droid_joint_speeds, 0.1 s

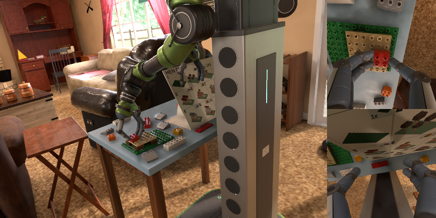R joints -48 -37 126 25 -56 137, 191 -41 212, 3 0 -100, -12 -99 -1, 89, tips 0 -54 146, 12 52 147, -12 53 147. L joints 4 -30 97 -40 -67 -81, 232 287 58, 0 -6 -100, 7 100 -6, 29, tips 0 23 144, 12 -24 146, -12 -24 146. Torso joints 796. Base. Camera -550 735 462, 74 -59 -33, -65 -75 -13

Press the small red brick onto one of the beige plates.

[1.10, 0.18, 0.46, 0.31, -1.15, -0.82, 0.46, 0.000, 0.051, -0.001, 0.000, -0.041, -0.001, 0.000, -0.038, -0.001, 0.04, 0.17, 0.11, 0.17, -0.77, 0.08, 0.78, 0.000, 0.000, 0.000, 0.000, 0.000, 0.000, 0.000, 0.000, 0.000, 0.000, 0.000, 0.000, 0.00]
